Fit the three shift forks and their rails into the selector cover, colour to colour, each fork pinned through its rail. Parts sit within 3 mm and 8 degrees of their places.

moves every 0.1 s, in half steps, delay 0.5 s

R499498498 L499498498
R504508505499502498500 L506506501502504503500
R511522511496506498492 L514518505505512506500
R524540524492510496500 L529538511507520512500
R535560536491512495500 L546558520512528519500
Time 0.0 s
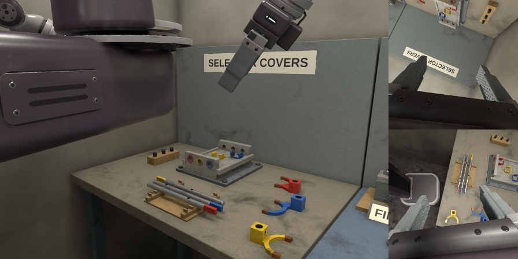C514 R518510378453580537536479591094e517402343 L441505449573551546437525573094e399409405

R545582548488514494500 L562576525516536521500
R551598556487518493500 L572590527517542522500
R554604559485518491500 L573594529519544521500
R556606558485518491500 L569590527518542516500
R551608556487518493500 L560576522515538513500
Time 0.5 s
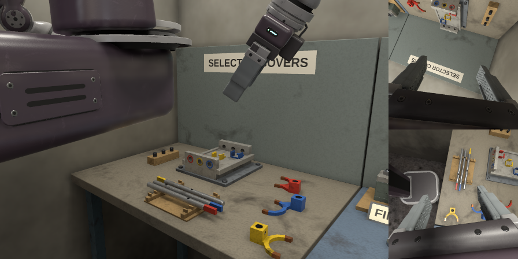C514 R522516382457583536541482590086e520405346 L445511451574554540444517581094e400412410

R549612556487518493500 L548562519514534512500
R545608551488518494500 L534544511512526509500
R537602545491516495500 L521528507508518507500
R527590537491512495500 L510514503505510504500
R518576526494510495500
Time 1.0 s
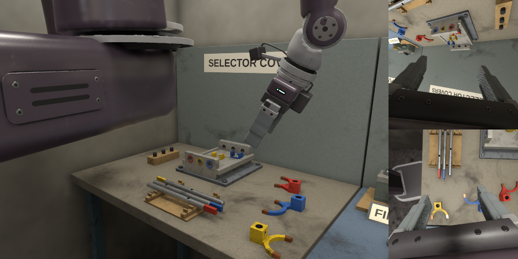C514 R536543398466589530553492585086e534425363 L464535459576562520478496597094e413431427

R509556518496506495500
R503540510499504498500 L498498497500500500500
R502522506 L499498498
R501508502500502497500
R499500498
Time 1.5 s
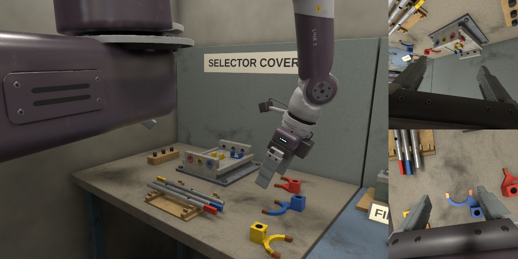C514 R545569409471593524563499578086e540452377 L471544462574566511496488599094e420441433

hold
hold
hold
hold
R498498497 L498496497
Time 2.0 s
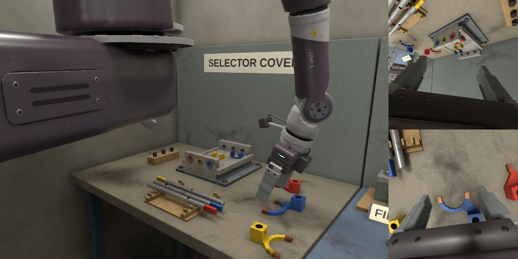C514 R547579412474594523565499576086e540461380 L471544462574566511497488599094e420441433

hold
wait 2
R496510501501500502500
R494524502501500504500
R494530502
R496526501
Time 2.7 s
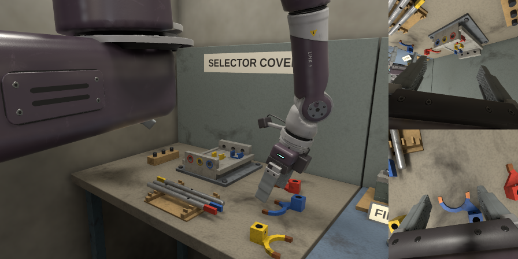C514 R547579412474594523565499576086e540461380 L471544461574566511496488599094e420441433

R496520501
R496516501
R496512501
R497506500500500500482
R497502500
hold
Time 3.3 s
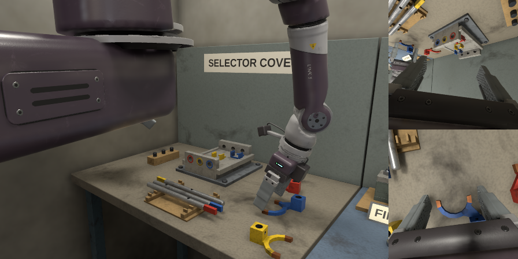C514 R546585412472593523565500576086e541467380 L471544462574566511496488599094e420441433

hold
hold
hold
hold
hold
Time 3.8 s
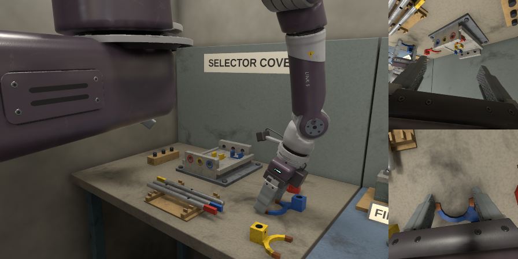C514 R546587413473593524565500576070e540470381 L471544461574566511496488599094e420441433

hold
R499488498500504500500
R504470499500508500500
R514456502500520500500
R521454504500534500500
R526458505499548498500
R531464504497556500500
R530472502497560500500
R526480500499558498500
R519484498499552498500
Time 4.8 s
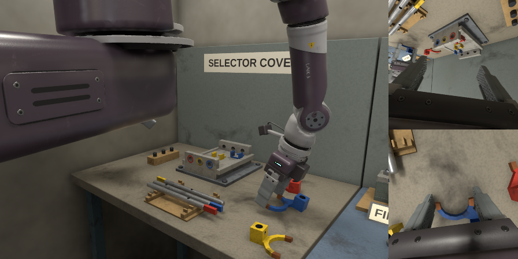C514 R547582413475593526571500570071e541465380 L471544462574566511497488599094e420441433

R512486496500544500500
R506482495500534500500
R503474500500526500490
R491454525503522500500
R479436552506522498500
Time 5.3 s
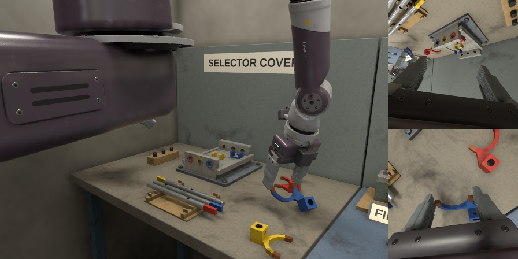C514 R555574415490594533596500527071e540456378 L471544462574566511497488599094e420441433

R469430577509524498500
R459436598512526499500
R456446610512528496500
R457454614512530496500
R457462614512530496500
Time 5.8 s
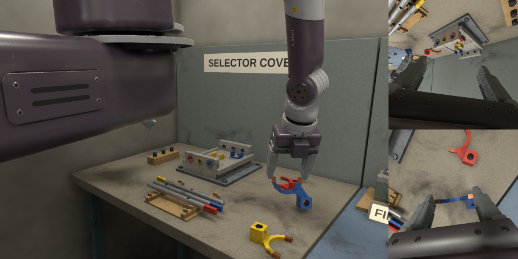C514 R557568416501594535600501496070e536450378 L471544461574566511497488599094e420441433

R456468616512528496500
R458474619512530496500
R458480619512530493500
R461492609511528494500
R465500598511526494500
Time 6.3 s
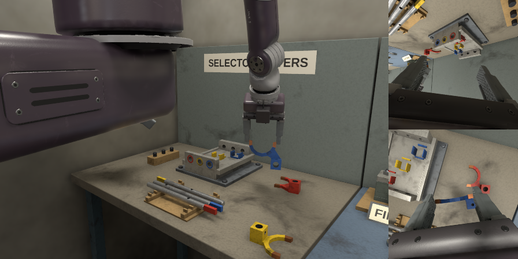C514 R547553443513590542595500470070e520441388 L471544462574566511496488599094e420441433

R472514578509522495500
R480522556508518494500
R491526530505512496500
R497524512503506498500
R501514502
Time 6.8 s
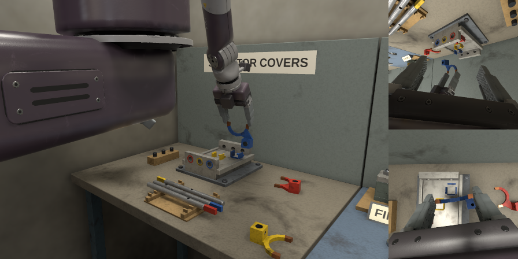C514 R536548474529585544583500445070e504450401 L471544462574566511496488599094e420441433

hold
hold
hold
hold
hold
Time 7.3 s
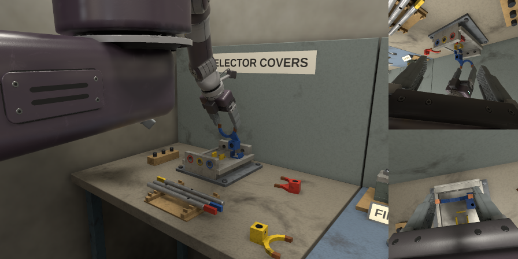C514 R531554488538581543574501433070e497468405 L471544462574566511496488599094e420441433

R502496493
hold
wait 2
R503498498500500497500
R506500498498500497500
R509500498
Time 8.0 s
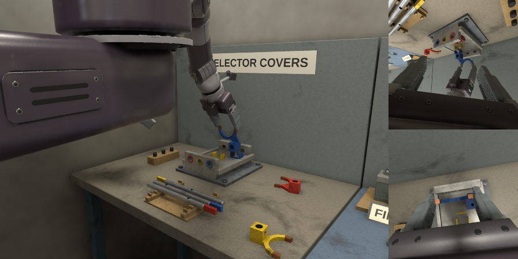C514 R531555488539581544574501433070e497469405 L471544462574566511496488599094e420441433

R510500500498500497500
R509502498
R502506496
R500506497
R499508496
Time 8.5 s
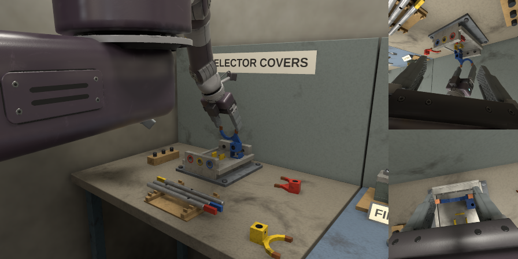C514 R532555488540581543574499433070e497470405 L471544462574566511496488599094e420441433

R501508494
R499506496
R499506496
R499508496
R501508494
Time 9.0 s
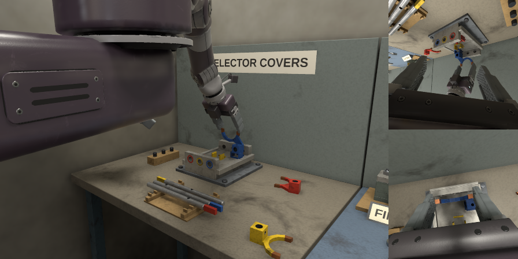C514 R533557488541581542574497433070e497474405 L471544462574566511496488599094e420441433

R499506496
R500504497
hold
hold
hold
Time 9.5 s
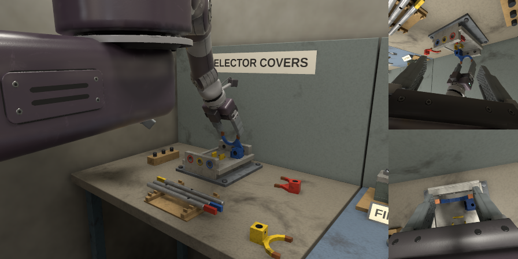C514 R533560488541581542574497433070e497478405 L471544462574566511496488599094e420441433

R502504496500500500516 L498506494500508503500
R502502496 L491516489499518508500
L486534483499528511500
R499494496 L482550474498538514460
L476568466497548515460
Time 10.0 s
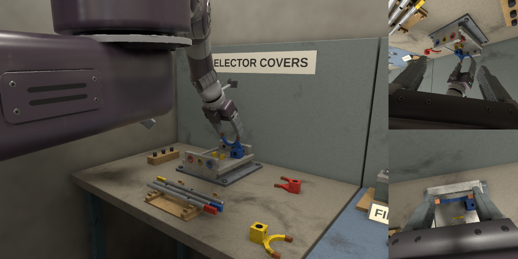C514 R533561488541581542574497433070e497480405 L471544462575566511496488599094e420441433

R498492497 L474578460494554515460
R495482491 L476580460493552513460
R492468486 L482574461493548511460
R491464485 L487566464495540506487
R490468487 L494554469496530505500
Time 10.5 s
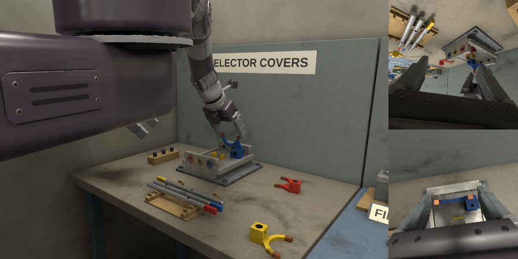C514 R534561488541581542574497433086e497480405 L468553458569572492522490597073e420445437

R494480489 L502538476498520504500
L506526482500510503500
L505512491500504500500
hold
L500498497
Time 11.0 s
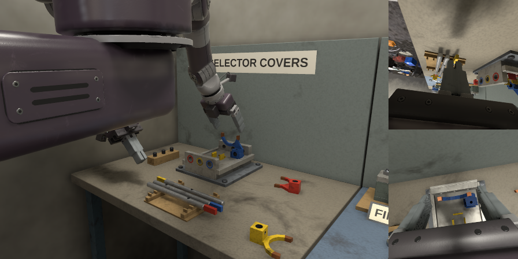C514 R532556487541581542574497433086e497471405 L463572449553576462559499581002e423464444

hold
hold
hold
hold
L503498498
hold
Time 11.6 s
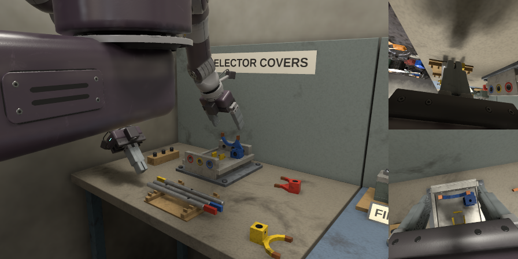C514 R531554486541581542574497433086e496468405 L463578446548576456567501574002e426471444

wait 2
R501496494498494494500 L507510492
R500496490493486488500 L513522487
R502498483484476479500 L517528486
R504498476479466473500 L519526485502500499500
R504500466473458468500 L521516484
R505500461470454465460 L521508481
R504500456467452465460 L520502480
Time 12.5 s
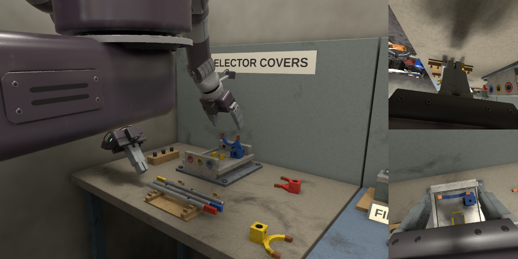C514 R532553486542581542575495434086e496467405 L464579445548576456567501574002e426472443

R503500455466450466469 L520498480
R503500455466450466500 L519496482
R503502455465448469500 L519498482
R503502455465448469500 L518498481
R503502452467448470500 L516498482
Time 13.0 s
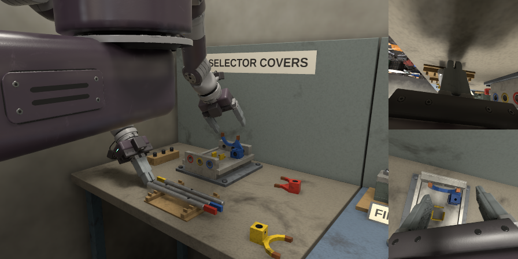C514 R532554481548578540586467461081e495463405 L469585442548576456567500574002e430477441

R503502452466446473500 L513498485
R503502452465446474500 L509498488
R502504450466446473500 L507498492
R500504452468444475500 L502496499
R499504450467442477500 L492486506
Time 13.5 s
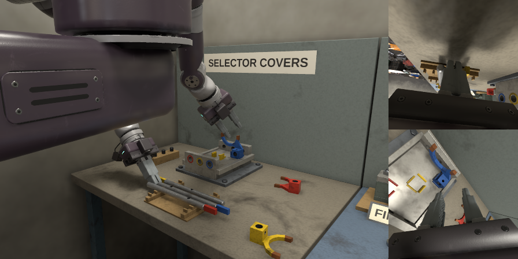C514 R533554469553575540573436523034e494456404 L474585437548576457567500574002e435477439

R499506447467442480500 L482472516
R498506446470440481500 L477452528
R498506446471440482500 L474434541502496499500
R497508444472438484500 L478420550504478495500
R499508443473438485500 L488414553503458490540
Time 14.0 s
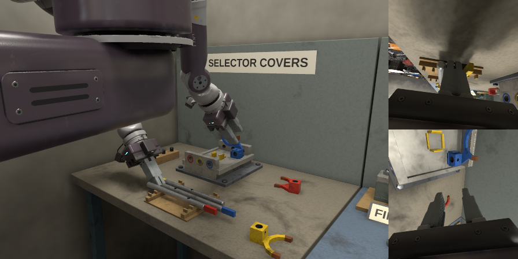C514 R533555457551575543531438572034e496450401 L476585435548576457567500574002e436476438

R496508440476436488500 L495418552503446488540
R495510438477434490500 L498426547505440486540
R495510438480434490500 L501434540505442486540
R496510437484434492500 L500440536505448486540
R494512434488432494500 L501448530504458489500
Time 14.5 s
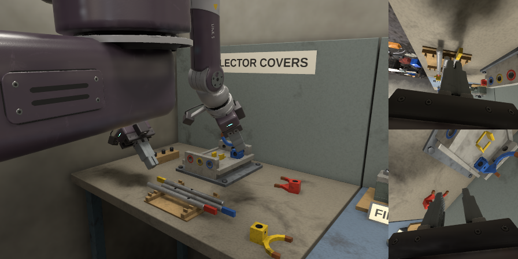C514 R532557444541579546480458589034e503445397 L471574443550576459565498576002e430464441

R492514435491432495500 L500454526504468492500
R491514436494430495500 L500462520501480494500
R488516433496430498500 L500470513500488497500
R490516435502430499500 L501482504
R489516437506432498500
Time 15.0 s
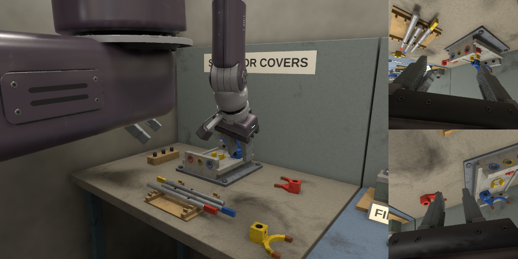C514 R531561426518586548423482562034e515442390 L470552457572569497514490598094e421447437

R488520439509432498500
R487522444512432496500
R486522453513436495500
R485522461512442496500
R488522474510452497500
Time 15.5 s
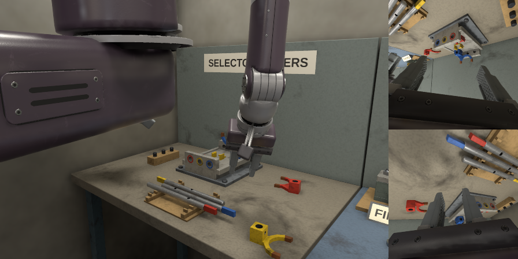C514 R528565409491588547401488503034e531445380 L470544461574566511496488599094e420440433

R489522483510460497500
R489518493508470497500
R493512498505482496500
R494504499502492499500
R496500498500498500500
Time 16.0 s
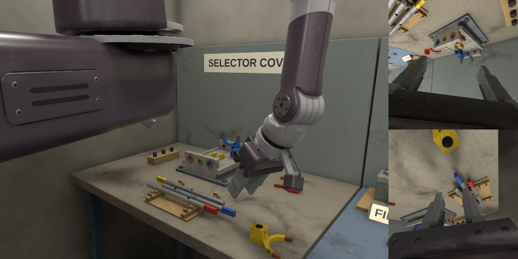C514 R525571395467584543417495445034e544453370 L471544461574566511496488599094e420440433

hold
hold
hold
hold
R497498500 L497498500
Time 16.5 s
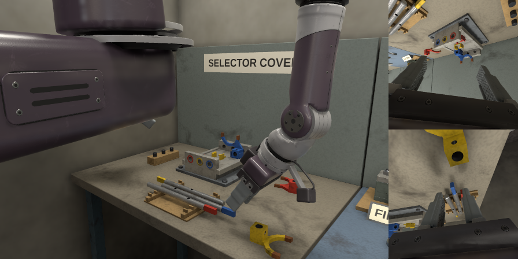C514 R523575393459582539432501427034e545459370 L471544461574566511496488599094e420440433

R497498502 L496500501
hold
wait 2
R490508503
R483518508501498502500
R483522511 L499498498
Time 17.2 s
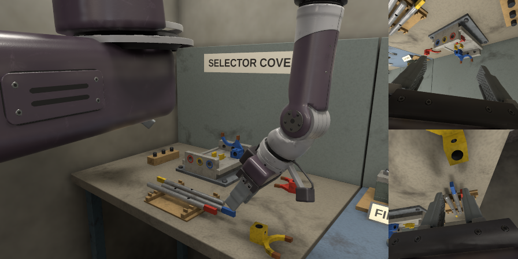C514 R523575394459582539432500427034e545459370 L470544462574566511496488599094e420440433

R487520510
R489518506
R492516503502500499500
R494514502
R494512502
R495508504
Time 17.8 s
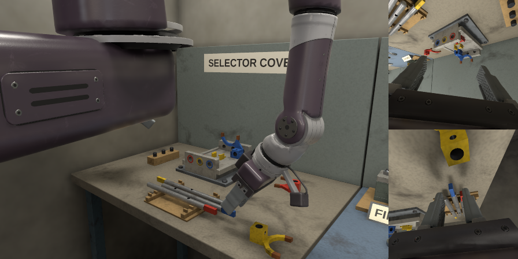C514 R521579396457582539433500426034e544462373 L470544462574566511496488599094e420440433

R496504501500500500466
hold
R499500498
hold
hold
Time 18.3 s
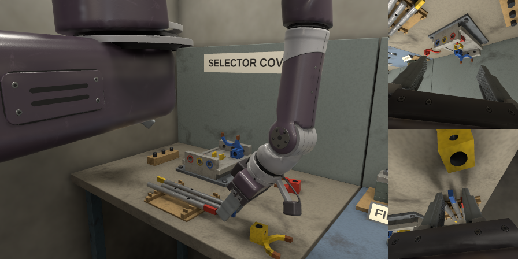C514 R519583397458582539433501426034e543467375 L470544461574566511496488599094e420440433

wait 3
R499498498
R499486498
R499474498500502500500
R495462496501508502500
R491456495501518502500
R477456500502532503500
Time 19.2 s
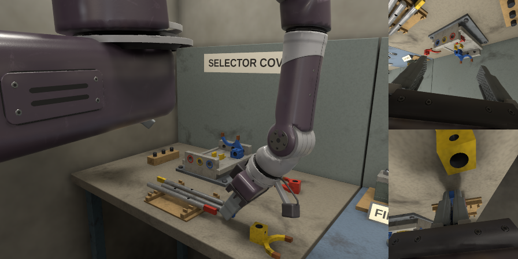C514 R519584398458582539433501426007e543468375 L470544462574566511496488599094e420440433

R458460505502544503500
R442466510501554502500
R430474514501558502500
R427480517501560502500
R425486518501560502500
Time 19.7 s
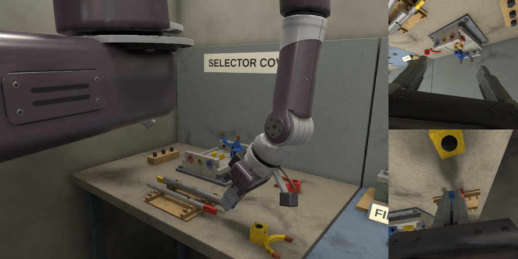C514 R518577397461582542428501431007e541461374 L471544462574566511496488599094e420440433

R425490518503558500500
R425494518503558500500
R425498521504558502500
R427502524506558501500
R432508523506554501500
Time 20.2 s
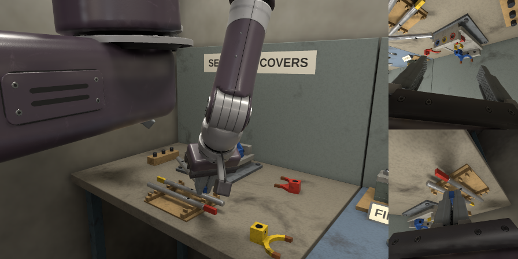C514 R503570401487582556403501477007e521457385 L470544462574566511496488599094e420440433

R440514521504548502500
R454520518504540502500
R467524516504532502500
R483524511503522500500
R493518508503514500500
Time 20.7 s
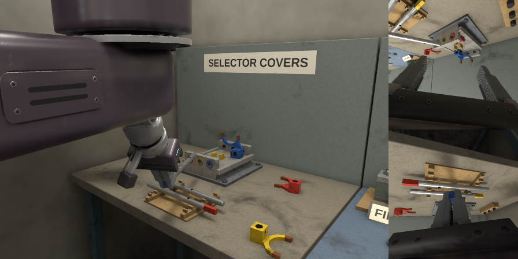C514 R484569406521582554406501534007e467456394 L470544462574566511496488599094e420440433

R500510503
R502502499
hold
hold
hold
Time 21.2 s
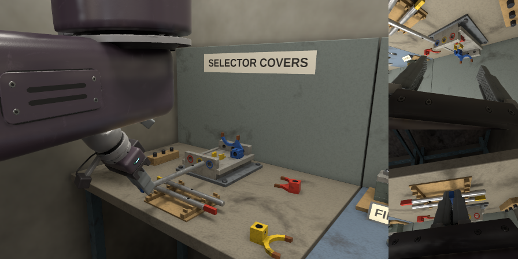C514 R474575411537581545423500564007e448460390 L470544462574566511496488599094e420440433

hold
R503496498503500498500
hold
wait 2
R504496502
R508496507
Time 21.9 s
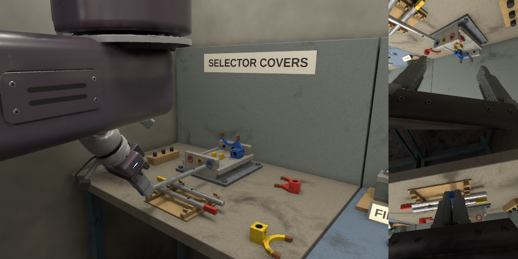C514 R473577412539581544426499567007e447461390 L470544462574566511496488599094e420440433

R511496507
R511496507502502499500
R509496508
R509496508
R509496508
R511496507
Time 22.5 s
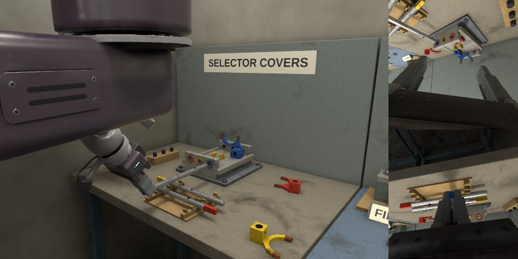C514 R474577413539581544426499567007e448461391 L470544462574566511496488599094e420440433

R513496510
R517496515
R522496521
R525496526
R529496531
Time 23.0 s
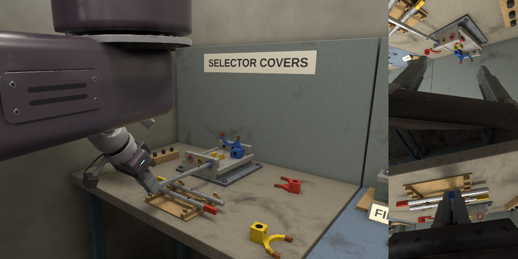C514 R477577415539581544426500567007e451461392 L470544462574566511496488599094e420440433

R533496535
R535496539
R538496539
R537496537
R534494537
